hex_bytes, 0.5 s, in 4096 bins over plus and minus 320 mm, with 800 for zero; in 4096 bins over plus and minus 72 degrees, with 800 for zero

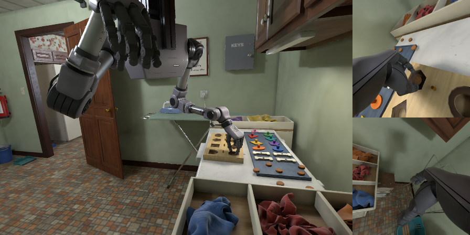R -77 -28 342, 0 100 0, 64 0 -76, 96, tips 15 -12 123, 26 105 124, 5 106 125, -16 106 122, -40 102 103. L 297 411 913, 2 100 -2, -57 3 82, 16, tips 15 -24 124, 22 -68 126, 5 -44 68, -11 -41 61, -27 -39 55. Base. Camera 460, -1 22 97, 100 5 0

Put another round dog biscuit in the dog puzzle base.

80080080080080080000080080080080080080080080080080080080080080080078C69C77D807811892B318028158008077DE8008008018298018068227FF80781A800800800
